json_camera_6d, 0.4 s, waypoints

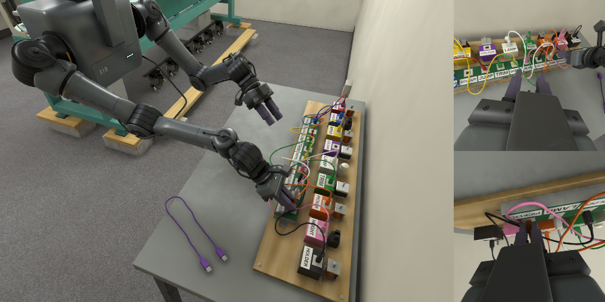R 194 161 803, 66 69 30, 37 -64 67, 12. L 163 -111 906, 58 81 -6, -73 48 -50, 33. Base. Camera 734, 0 -72 -69
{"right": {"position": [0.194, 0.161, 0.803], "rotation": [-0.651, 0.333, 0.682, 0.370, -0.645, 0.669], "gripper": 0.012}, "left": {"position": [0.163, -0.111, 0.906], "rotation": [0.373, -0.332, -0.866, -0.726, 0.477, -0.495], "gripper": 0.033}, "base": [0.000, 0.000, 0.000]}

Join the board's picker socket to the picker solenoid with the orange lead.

{"right": {"position": [0.187, 0.179, 0.823], "rotation": [-0.681, 0.296, 0.669, 0.374, -0.646, 0.666], "gripper": 0.000}, "left": {"position": [0.161, -0.111, 0.908], "rotation": [0.374, -0.331, -0.866, -0.726, 0.476, -0.496], "gripper": 0.033}, "base": [0.000, 0.000, 0.000]}
